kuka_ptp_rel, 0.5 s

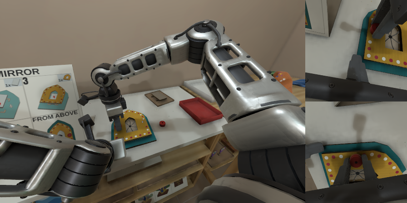R joints 121 28 -122 100 -65 72 159, 441 -119 41, 0 0 -100, 99 -16 0, 26. L joints 128 -3 -120 125 -120 60 -56, 371 -62 23, 64 -21 -74, -31 -95 0, 0. Torso joints 227. Base. Head -37 32. Camera 112 -53 343, 68 -51 -53, -60 -80 0

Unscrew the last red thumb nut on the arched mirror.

R: PTP_REL {A1 -4.14, A2 2.11, A3 5.52, A4 0.00, A5 -3.82, A6 3.65, A7 -42.58}
R: GRIP(0.0)
L: PTP_REL {A1 -0.07, A2 -0.04, A3 -0.06, A4 0.00, A5 -0.11, A6 0.02, A7 0.09}
